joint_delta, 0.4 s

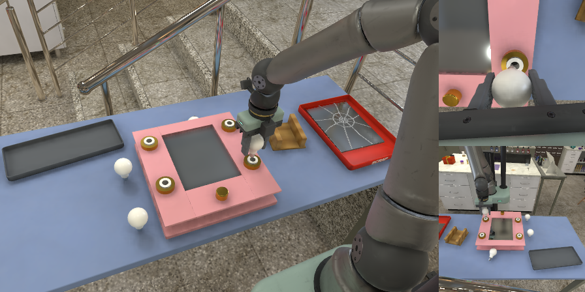R joints 35 21 45 123 -22 44 -161, 442 25 994, 0 0 -100, 9 -100 0, 46. Torso joints 560. Base. Camera -72 414 1626, 62 -34 -71, -41 -91 8

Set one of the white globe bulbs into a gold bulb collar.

R528543529510432482473498 B500500500
